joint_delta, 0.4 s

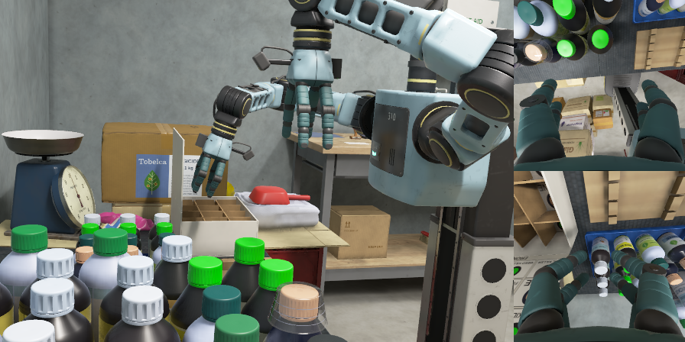R joints 102 46 -100 109 82 -77 -28, 514 -159 950, 31 1 -95, -4 100 0, 32, tips 19 -24 131, 19 24 131, -19 24 131, -19 -24 131. L joints 144 66 -111 111 -59 110 -44, 373 288 1136, 0 0 -100, 0 -100 0, 112, tips 19 66 131, 19 -66 131, -19 -66 131, -19 66 131. Torso joints 649. Base. Camera 570 1116 1226, -14 -97 -18, -99 13 6

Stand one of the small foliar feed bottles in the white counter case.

R501506501506500500505501t500500500i500500500m500500500r500499501 L503499502504503500505500 B543599525
